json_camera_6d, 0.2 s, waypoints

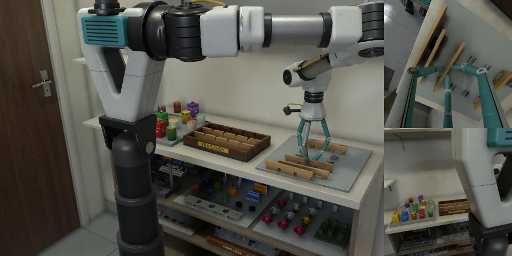R 396 102 1258, 4 94 35, 58 -31 75, 20, tips 0 -16 200, 15 8 199, -15 8 199. Base. Camera 604, -4 -93 -36
{"arm": {"position": [0.396, 0.102, 1.258], "rotation": [-0.812, -0.174, 0.557, 0.582, -0.309, 0.752], "gripper": 0.020, "thumb": [0.000, -0.016, 0.200], "index": [0.015, 0.008, 0.199], "middle": [-0.015, 0.008, 0.199]}, "base": [0.000, 0.000, 0.000]}

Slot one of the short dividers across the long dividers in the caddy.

{"arm": {"position": [0.397, 0.106, 1.258], "rotation": [-0.812, -0.174, 0.557, 0.582, -0.311, 0.752], "gripper": 0.012, "thumb": [0.000, -0.012, 0.200], "index": [0.012, 0.007, 0.199], "middle": [-0.012, 0.007, 0.199]}, "base": [0.000, 0.000, 0.000]}
